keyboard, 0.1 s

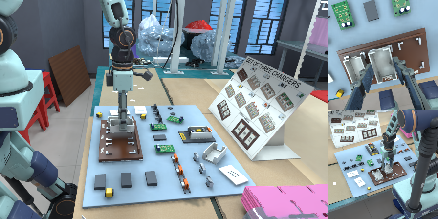R -112 403 776, 1 100 1, 20 1 -98, 49. Base. Camera 489, 3 41 91, 100 -8 0

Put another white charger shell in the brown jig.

> a2 f5 s1 x4
